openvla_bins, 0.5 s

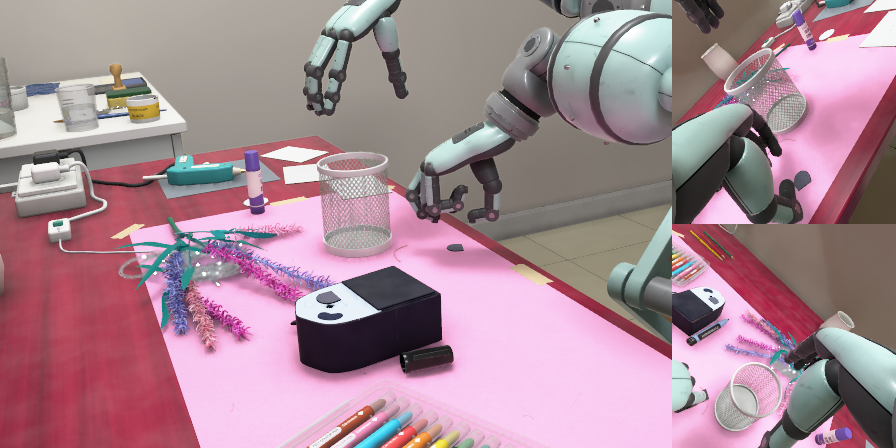R 36 -158 911, 7 94 34, -82 25 -52, 96, tips 15 -12 123, 21 106 124, 4 106 125, -13 107 122. L 144 2 895, 4 94 34, 99 1 -13, 18, tips 17 -24 107, 17 -71 108, 6 -43 74, -10 -40 66. Camera 350, -7 -94 -34

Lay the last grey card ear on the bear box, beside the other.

128 128 128 128 128 128 255 128 128 128 128 128 128 128 128 128 128 128 128 128 152 138 128 128 128 50 128 128 128 128 128 128 128 128 128 128 128 128
